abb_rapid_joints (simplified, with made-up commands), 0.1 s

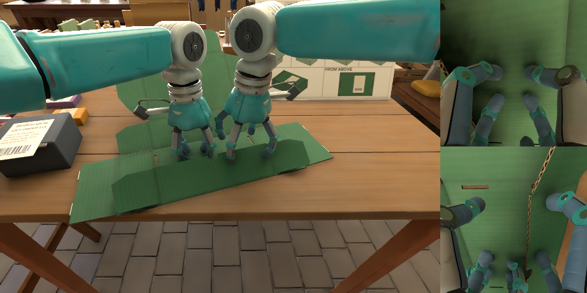R joints 61 13 -66 60 62 -78 -96, 496 -48 42, 2 5 -100, -87 49 1, 83, tips 0 -47 123, 52 0 122, 0 49 122, -47 0 123. L joints 54 3 -43 44 46 -86 -88, 494 52 17, -11 -6 -99, 59 80 -11, 36, tips 0 25 122, 25 0 123, 0 -25 123, -24 0 123. Torso joints 534. Base. Head 0 42. Camera 154 -1 335, 75 0 -66, 0 -100 0
T_ROB_R: MoveAbsJ [61.1,13.2,-66.1,59.7,62.5,-78.0,-95.8], v10, fine, tool0;
T_ROB_R: g_MoveTo 83.1;
T_ROB_R: Set_thumb [0.0,-47.5,122.9];
T_ROB_R: Set_index [51.8,0.0,121.8];
T_ROB_R: Set_middle [0.0,49.0,122.0];
T_ROB_R: Set_ring [-47.0,0.0,123.4];
T_ROB_L: MoveAbsJ [54.5,2.7,-42.6,44.4,46.3,-86.4,-87.8], v10, fine, tool0;
T_ROB_L: g_MoveTo 36.4;
T_ROB_L: Set_thumb [0.0,25.1,122.1];
T_ROB_L: Set_index [25.1,0.0,122.8];
T_ROB_L: Set_middle [0.0,-24.7,122.8];
T_ROB_L: Set_ring [-24.5,0.0,123.4];
Set_torso [533.8];
Set_base [0.0,0.0,0.0];
Set_head [0.0,41.9];

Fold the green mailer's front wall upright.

T_ROB_R: MoveAbsJ [60.7,12.4,-66.5,57.7,61.1,-75.3,-96.4], v80, fine, tool0;
T_ROB_R: g_MoveTo 80.3;
T_ROB_R: Set_thumb [0.0,-47.2,122.9];
T_ROB_R: Set_index [37.2,0.0,122.8];
T_ROB_R: Set_middle [0.0,46.1,123.5];
T_ROB_R: Set_ring [-46.6,0.0,123.4];
T_ROB_L: MoveAbsJ [54.9,1.6,-42.5,39.2,47.1,-85.0,-90.2], v300, fine, tool0;
T_ROB_L: g_MoveTo 52.9;
T_ROB_L: Set_thumb [0.0,41.9,126.6];
T_ROB_L: Set_index [25.2,0.0,122.7];
T_ROB_L: Set_middle [0.0,-25.0,122.9];
T_ROB_L: Set_ring [-23.4,0.0,124.0];
Set_torso [532.6];
Set_base [0.1,0.0,0.0];
